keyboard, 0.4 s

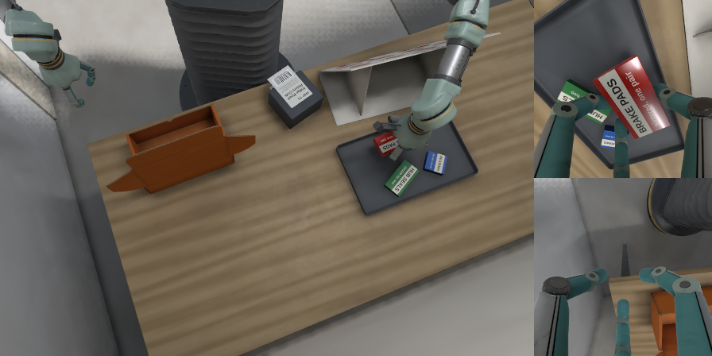R -473 1009 518, -1 100 1, 96 1 -29, 50, tips 0 -33 146, 29 16 146, -29 17 147. L 392 1082 396, 0 100 0, -42 0 91, 51, tips 0 52 147, 20 -15 144, -20 -15 144. Base. Camera 1956, 2 96 27, 100 -2 0

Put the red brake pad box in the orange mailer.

L> a4 r1 e1 x15 index 1 0 -1 middle -2 1 0
